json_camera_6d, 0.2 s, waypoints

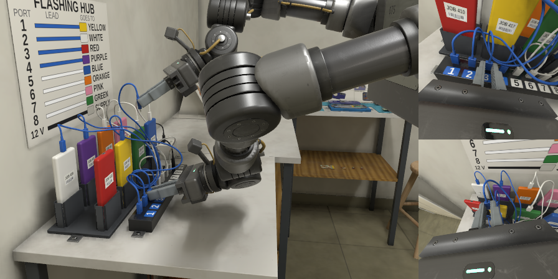R -143 -86 813, -82 57 -4, -23 -27 93, 11. L -124 121 846, -93 28 23, 16 -27 95, 15. Base. Camera 394, 0 -96 -28
{"right": {"position": [-0.143, -0.086, 0.813], "rotation": [-0.526, -0.773, -0.355, -0.234, -0.270, 0.934], "gripper": 0.011}, "left": {"position": [-0.124, 0.121, 0.846], "rotation": [-0.331, -0.920, -0.208, 0.156, -0.270, 0.950], "gripper": 0.015}, "base": [0.000, 0.000, 0.000]}

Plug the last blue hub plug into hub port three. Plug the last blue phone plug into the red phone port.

{"right": {"position": [-0.142, -0.087, 0.813], "rotation": [-0.525, -0.774, -0.355, -0.235, -0.270, 0.934], "gripper": 0.000}, "left": {"position": [-0.124, 0.118, 0.846], "rotation": [-0.326, -0.921, -0.212, 0.156, -0.273, 0.949], "gripper": 0.005}, "base": [0.000, 0.000, 0.000]}
